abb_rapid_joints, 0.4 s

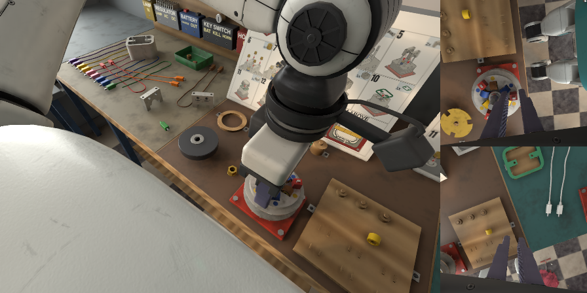R joints 124 48 -102 119 -63 91 -80, 360 -184 992, 0 0 -100, -52 -86 0, 16. L joints 118 30 -99 127 113 -80 2, 300 79 943, 0 0 -100, -100 2 0, 21. Torso joints 288. Base. Camera 130 47 1252, 50 39 -77, 61 -79 0
T_ROB_R: MoveAbsJ [124.4,47.7,-102.2,118.9,-63.4,91.2,-80.0], vmax, fine, tool0;
T_ROB_R: g_MoveTo 16.1;
T_ROB_L: MoveAbsJ [118.5,29.6,-98.6,126.6,113.2,-80.4,2.1], vmax, fine, tool0;
T_ROB_L: g_MoveTo 21.5;
Set_torso [288.5];
Set_base [0.0,0.0,0.0];

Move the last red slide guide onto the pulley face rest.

T_ROB_L: MoveAbsJ [119.4,29.8,-97.3,125.9,114.9,-81.7,1.5], vmax, fine, tool0;
